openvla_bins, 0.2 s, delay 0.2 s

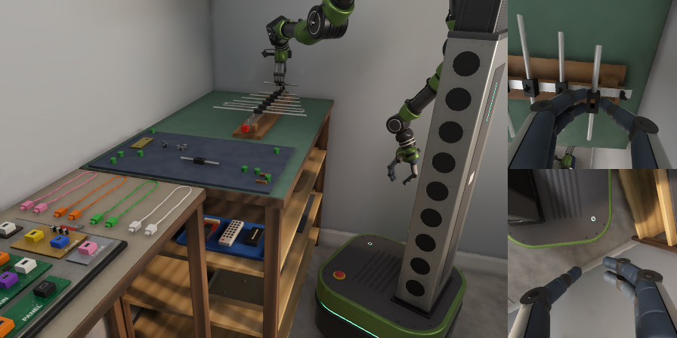R 597 41 1582, -10 87 49, -76 -38 53, 30, tips 0 -24 146, 12 23 147, -12 23 147. L 117 -379 1674, -1 91 42, 30 -40 86, 13, tips 0 16 145, 12 -14 146, -12 -14 147. Base. Camera 1260, 0 -91 -42

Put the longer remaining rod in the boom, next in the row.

128 128 128 128 128 128 61 128 128 128 128 128 128 128 128 128 127 133 130 127 128 127 1 128 128 128 128 128 128 128 128 128 128 128 128
